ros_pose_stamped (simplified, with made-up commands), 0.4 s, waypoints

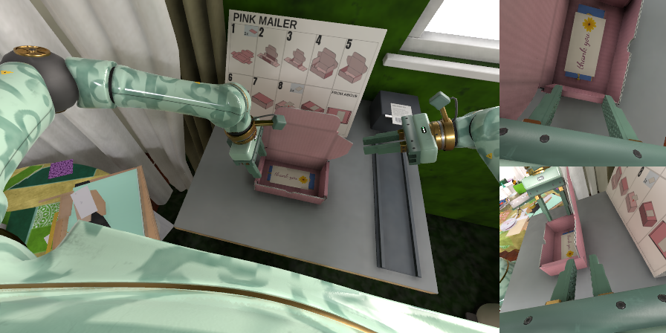R 486 -199 934, -4 86 -50, 100 0 -8, 20. L 412 58 868, 0 -34 -94, -100 0 0, 60. Base. Camera 113 15 1376, 48 11 -87, 23 -97 0
right_pose: {position: {x: 0.4856, y: -0.1990, z: 0.9343}, orientation: {x: -0.629, y: -0.597, z: -0.327, w: 0.376}}
right_gripper: {position: 0.0202}
left_pose: {position: {x: 0.4123, y: 0.0584, z: 0.8681}, orientation: {x: 0.696, y: -0.697, z: 0.122, w: 0.122}}
left_gripper: {position: 0.0596}
base: {forward: 0.0000, left: 0.0000, turn_left: 0.000}

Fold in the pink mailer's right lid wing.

right_pose: {position: {x: 0.5262, y: -0.1624, z: 0.9358}, orientation: {x: -0.617, y: -0.576, z: -0.349, w: 0.407}}
left_pose: {position: {x: 0.4113, y: 0.0591, z: 0.8613}, orientation: {x: 0.697, y: -0.697, z: 0.118, w: 0.121}}
left_gripper: {position: 0.0597}
base: {forward: 0.0003, left: 0.0000, turn_left: 0.000}
